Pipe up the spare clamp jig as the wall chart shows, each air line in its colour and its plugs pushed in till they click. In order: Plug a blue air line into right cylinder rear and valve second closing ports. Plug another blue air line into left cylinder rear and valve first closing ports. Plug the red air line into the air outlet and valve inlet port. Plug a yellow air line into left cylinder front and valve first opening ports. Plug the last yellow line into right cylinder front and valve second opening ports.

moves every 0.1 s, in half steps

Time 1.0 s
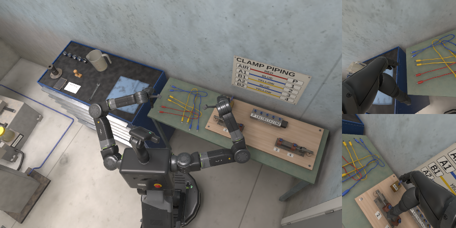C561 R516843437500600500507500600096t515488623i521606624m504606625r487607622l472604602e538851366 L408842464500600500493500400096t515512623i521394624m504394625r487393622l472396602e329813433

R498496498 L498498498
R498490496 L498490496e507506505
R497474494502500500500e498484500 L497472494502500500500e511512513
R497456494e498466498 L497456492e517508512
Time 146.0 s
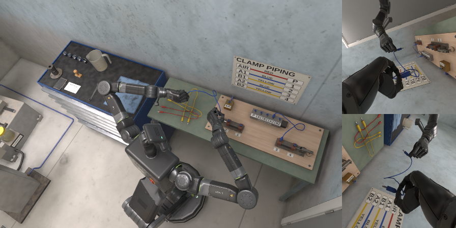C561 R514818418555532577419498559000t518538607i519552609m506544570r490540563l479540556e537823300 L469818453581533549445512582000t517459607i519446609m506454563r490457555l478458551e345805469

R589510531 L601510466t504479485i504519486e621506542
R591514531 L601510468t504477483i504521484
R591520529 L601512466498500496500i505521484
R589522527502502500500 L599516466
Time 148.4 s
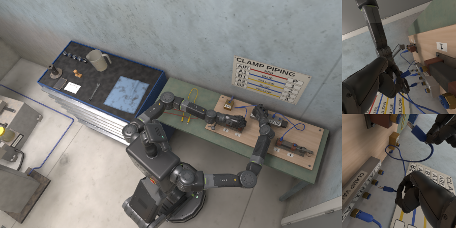C561 R586865445557533576421497561000t517541606i520549607m506545566r490542558l478541553e540851328 L554863426582532547447516583000t517458607i519446609m506454563r490457555l478458551e432845460

Rm500500501
Rt503513492i503488491
Rt503514492l501500500
R496494498t503514491i503487490 L496496498
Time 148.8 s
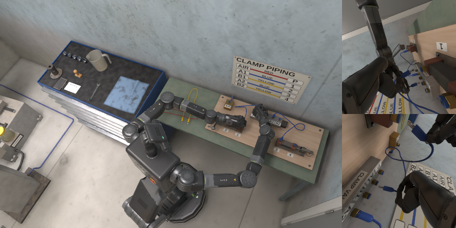C561 R586865445557533576421497561000t516541606i519550607m507544566r490542559l478541554e540851328 L554863426582532547447516583000t517458607i519446609m506454563r490457555l478458551e432845460

Rt503515491
Rt503515490i503486489m500500499
Rt503516490i503485489 L496496500
Rl500500499
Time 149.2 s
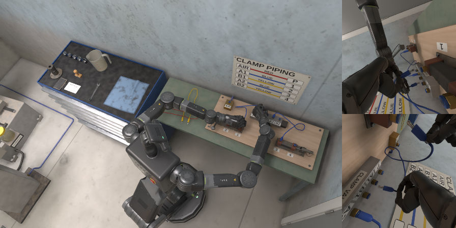C561 R585865445557533576421497561000t517541606i520550607m507545566r490542559l479541553e540850328 L553863426582532547447516583000t517458607i519446609m506454563r490457555l478458551e432845460

Rt504517489i504484488r500500499
Rt504518488i504484487m500500499
Ri504483487
Rt504519487i504483486
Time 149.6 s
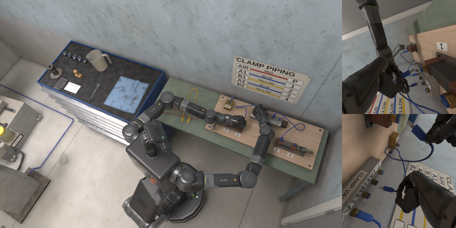C561 R586865445557533576421497561000t516541606i519549608m507545565r490542558l478541552e540850328 L553863426582532547447516583000t517458607i519446609m506454563r490457555l478458551e432845460

Rm500500499r500501499l500501499
Rt504520486i504482485
hold
Rt504521485i504481484r500500499
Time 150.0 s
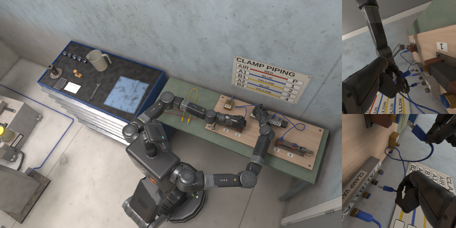C561 R585865445557533576421497561000t516541606i520549608m507545564r490543557l478542552e540850328 L553863426582532547447516583000t517458607i519446609m506454563r490457555l478458551e432845460

Ri505481484m500500499
Rt505521484i505481483
hold
Rr500501499
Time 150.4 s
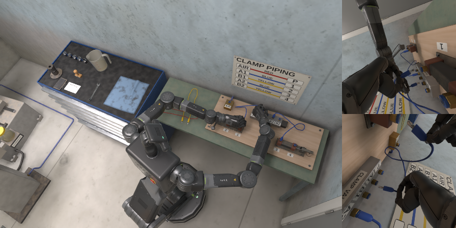C561 R585865445557533576421497561000t516541606i519549608m507545563r490543556l478542551e540850328 L553863426582532547447516583000t517458607i519446609m506454563r490457555l478458551e432845460

Rm500501500
hold
hold
hold
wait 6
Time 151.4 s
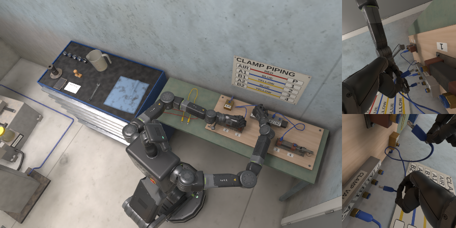C561 R585865445557533576421497561000t516541606i519550608m507545563r490543556l478542551e540850328 L553863426582532547447516583000t517458607i519446609m506454563r490457555l478458551e432845460

hold
hold
hold
hold
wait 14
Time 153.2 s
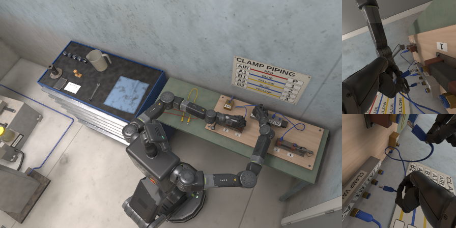C561 R585865445557533576421497561000t516541606i519550608m507545563r490543556l478542551e540850328 L553863426582532547447516583000t517458608i519446609m506454563r490457555l478458551e432845460

hold
hold
hold
hold
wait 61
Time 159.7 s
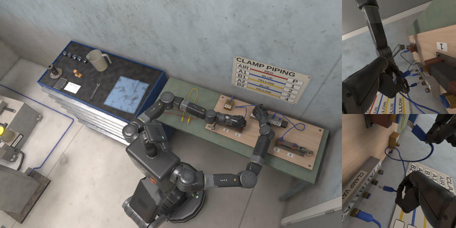C561 R585865445557533576421497561000t516541606i519550608m507545563r490543556l478542551e540850328 L553863426582532547447516583000t517458608i519446609m506454563r490457555l478458551e432845460

hold
hold
hold
hold
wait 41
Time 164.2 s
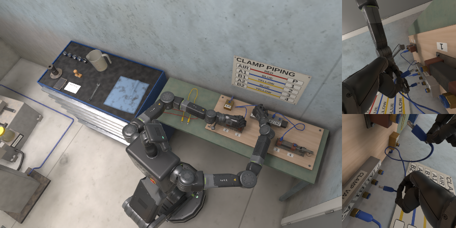C561 R585865445557533576421497561000t516541606i519550608m507545563r490543556l478542551e540850328 L553863426582532547447516583000t517459608i519446609m506454563r490457555l478458551e432845460

L496498498502502498500
L492500499508500495500
L488502499513500491500
L488502499515500488500
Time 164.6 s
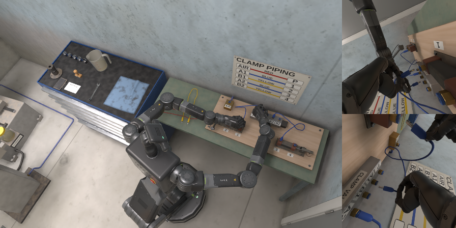C561 R586865445557533576421497561000t516541606i519550608m507545563r490543556l478542551e540850328 L552863426584526548447513584000t517459608i519446609m506454563r490457555l478458551e431848460

L488504497515500488500
L492506497
L496510498504500496500
L498508500
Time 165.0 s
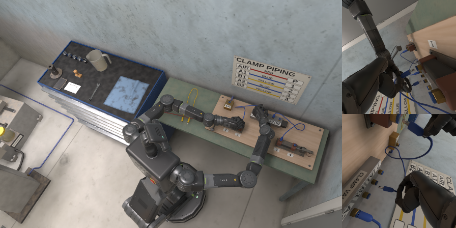C561 R585865445557533576421497561000t516541606i519550608m507545563r490543556l478542551e541850328 L551865425585519550448510585000t517459608i519446609m506454563r490457555l478458551e429854460

L498508498
L496506498
L496506498
L496506500
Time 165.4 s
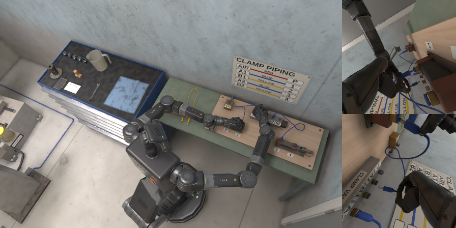C561 R586865445557533576421497561000t516541606i519550608m507545563r490543556l478542551e541850328 L551867425585519550448510585000t517459608i519446609m506454563r490457555l478458551e429856459

L496508498
L496508496
R498498500 L493508493t504479484i505520486m500501500
L491510491t503480485i504518487r500500501
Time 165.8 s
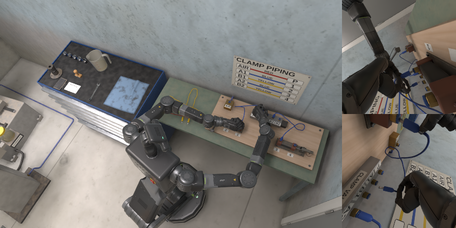C561 R585865445557533576421497561000t516541606i519550608m507545563r490543556l478542551e540850328 L551867425585518550448511585000t517459608i519445609m506454563r490457555l478458551e429857459

L491512493t504480485i505519486m500501501
L493512495t504479484l500500501
L496516498i505520485
L496522498t504478483
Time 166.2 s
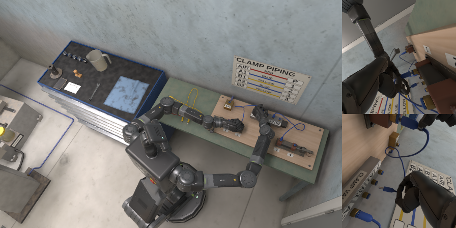C561 R585864445557533576421497561000t516541606i519550608m507545563r490543556l478542551e540850328 L550869424585518550448511585000t517459608i519445609m506456563r490457556l478458551e429859458

L496528500i505521484
L498532500t505477482m500499499
L498530500l501500499
Lr500500499
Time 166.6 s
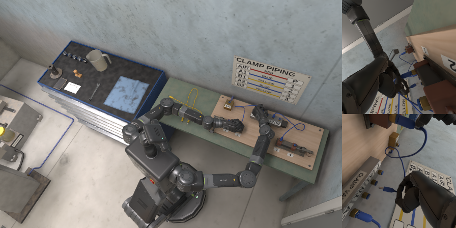C561 R585864445557532576421497561000t516541606i519550608m507545563r490543556l478542551e540851328 L550870424585517550448511585000t517458608i519445609m506455563r490457556l478458551e428861458

L498530500i505522483
hold
hold
hold
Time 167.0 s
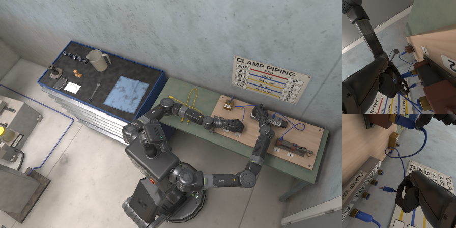C561 R585864445557533576421497561000t516541606i519550608m507545563r490543556l478542551e540851328 L550870423585517550448511585000t517458608i519445609m506455563r490457556l478458551e428861458

hold
hold
hold
hold
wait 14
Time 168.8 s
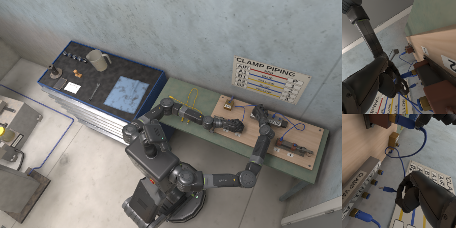C561 R585864445557532576421497561000t516541606i519550608m507545563r490543556l478542551e540851328 L550870423585517550448511585000t517458608i519445609m506455563r490457556l478458551e428861458

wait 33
R500500502500500502500
R500500502505500506500
R502500500507500511500
R502502500509500513500
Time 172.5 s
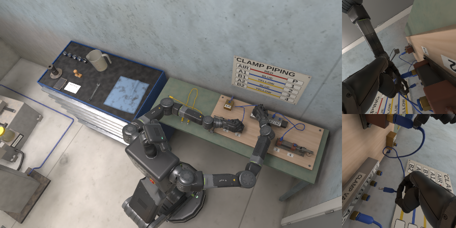C561 R585864444555533577421491561000t516541606i519550608m507545563r490543556l478542551e540852328 L550870423585517550448511585000t517458608i519445609m506455563r490457556l478458551e428861458

R502502500509500513500
R502502502509500513500t504518488i504483487m500500499l500500499
R502502502509500513500t503514491i503487490m500500498r500501499l500501499
R502504502t502510494i502490493r500500499
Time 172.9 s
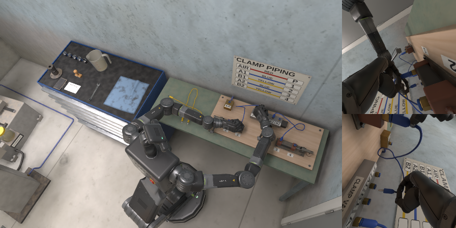C561 R586865445552533579422479560000t516541606i520549608m507545562r490544555l477542550e539856329 L550870423585517550448511585000t517458608i519445609m506455563r490457556l478458551e428861458

R500506502
R500506502m500500501l501500500
R500508500
R500508500r500500501
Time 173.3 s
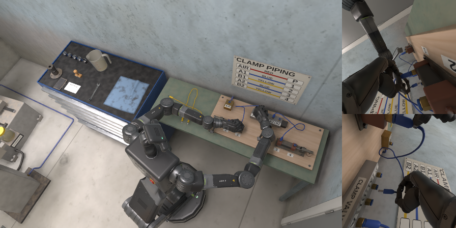C561 R586867445552533579422479560000t517541606i520549608m507545562r490543555l478542550e539857329 L550870423585517550448511585000t517458608i519445609m506455563r490457556l478458551e428861458

R498508500
R500508502
R500510502e496512502
R500510502e494514503
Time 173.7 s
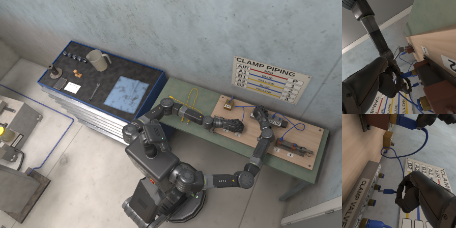C561 R586868445552533579422479560000t517541606i520549608m507545562r490543556l478542550e538858329 L550870423585517550448511585000t517458608i519445609m506455563r490457556l478458551e428861458

R500512500
R500512500t503513492i503488491
R498514502t502512493i502489492
R500514502t503514491i503487490
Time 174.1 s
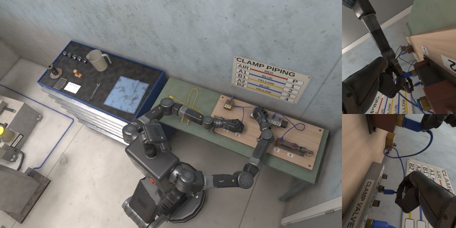C561 R586871445552533579422479560000t516541606i520550608m507545562r490543556l478542550e538860330 L550870423585517550448511585000t517458608i519445609m506455563r490457556l478458551e428861458

R500516502t504516490i504485489
R500516502t504518488i504484487
R500514502t504520486i504482485
R500516500t505521484i505480483
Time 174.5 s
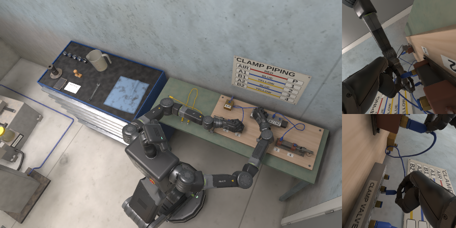C561 R585873445552532579422479559000t516541606i519550608m507545562r490543556l478542550e537862330 L550870423585517550448511585000t517458608i519445609m506455563r490457556l478458551e428861458

hold
hold
hold
hold
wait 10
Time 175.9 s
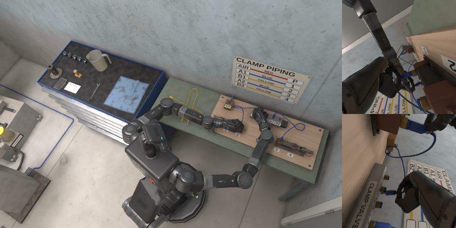C561 R585873445552532579422479559000t516541606i519550608m507545562r490543556l478542550e537862330 L550870423585517550448511585000t517458608i519445609m506455563r490457556l478458551e428861458

hold
hold
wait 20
R504518502
R506522501
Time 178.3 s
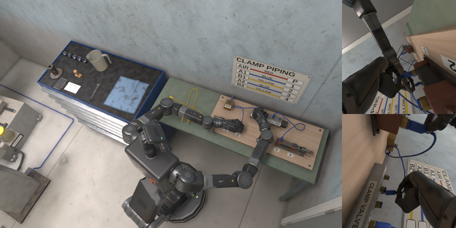C561 R585873445552532579422479559000t516541606i519550608m507545562r490543556l478542550e537862330 L550870423585517550448511585000t517458608i519445609m506455563r490457556l478458551e428861458

R506526501
R506528499
hold
hold
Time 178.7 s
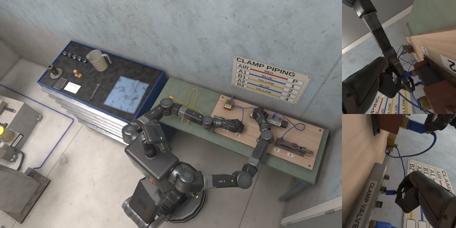C561 R585873444552531580422479559000t516541606i519550608m507545562r490543556l478542550e537863331 L550870423585517550448511585000t517458608i519445609m506455563r490457556l478458551e428861457

hold
hold
hold
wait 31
R506532501
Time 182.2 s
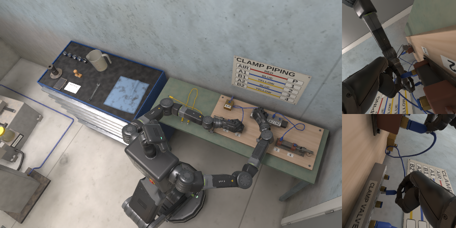C561 R585873444552531579422479559000t516541606i519550608m507545562r490543556l478542550e537862331 L550870423585517550448511585000t517458608i519445609m506455563r490457556l478458551e428861457

R506536501
R504538502
R506542501
hold
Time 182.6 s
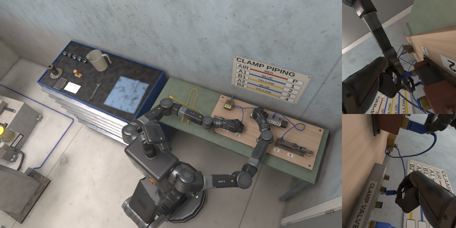C561 R585873445552531580422478559000t516541606i519550608m507545562r490543556l478542550e537863331 L550870423585517550448511585000t517458608i519445609m506455563r490457556l478458551e428861457

R508542501
hold
hold
Rt503514491i502489491
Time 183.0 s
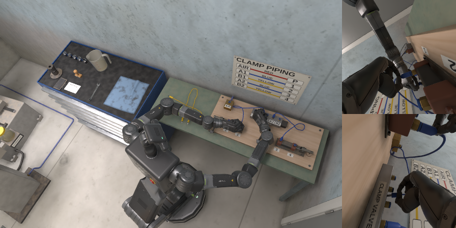C561 R586878445552533579422479560000t516541606i519550608m507545562r490543556l478542550e536864331 L550870423585517550448511585000t516458608i519445609m506455563r490457556l478458551e428861458

Rm500499502r500499501l501499501
R502502502i502488491r500499502l501499502
R502504502t504517488i503485488m500499502
R502502502t503515490i502487490m500501499r499501499l500500499
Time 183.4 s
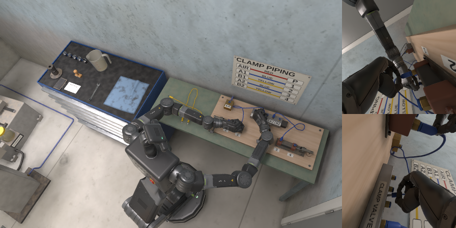C561 R586878445552533579422479560000t517541606i520550607m507544564r490542558l479541552e536865331 L550870423585517550448511585000t516458608i519445609m506455563r490457556l478458551e428861458

Rt503511493i502491493m500500497r500501498
Rt502507495i501494495
Rt501503497i501498498m500501497r500501498l500501498
Rt501499499i501501500
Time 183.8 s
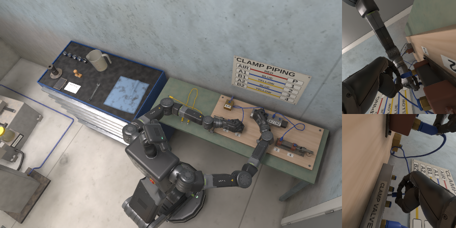C561 R586878445552533579422479560000t517541606i520550607m507545561r490543555l478542550e536865332 L550870423585517550448511585000t516458608i519445609m506455563r490457556l478458551e428861458

Ri500501500m500500502r500499501l500500501
Rm500499505r500498503l501499503
R500492502m500498506r500498504l501498504
R500482502t501502499i500499499r500499503l501499503
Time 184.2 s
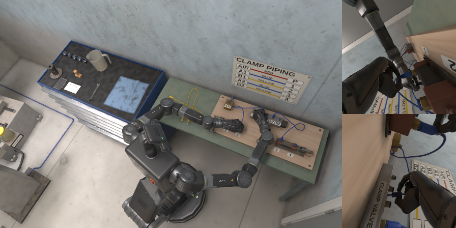C561 R586878445552533579422479560000t517539605i520552607m507545564r490542557l478541551e536864332 L550870423585517550448511585000t516458608i519445609m506455563r490457556l478458551e428861458

R500470500t502510494i502491494m500499503r500499502l500499502
R500464500t503516489i503486489m500501500r499500500
R500460502t504518487i505482486m500501498r500501498l500501498
R500460502t504520486i505481486m500500497
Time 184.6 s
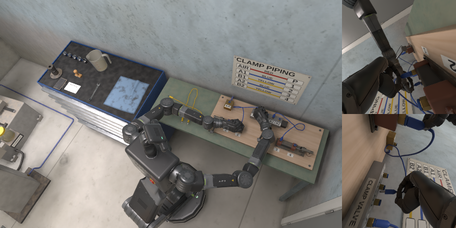C561 R586872445552533579422479560000t517540605i519551606m507544566r490541559l478540554e537861331 L550870423585517550448511585000t516458608i519445609m506455563r490457556l478458551e428861458

R500470500t503518488i504483488m500500497r500501497
R500480500t502514492i503486491m500500497l500501498
R500492502t502510495i503490494r500501498
Ri502490494m500501499
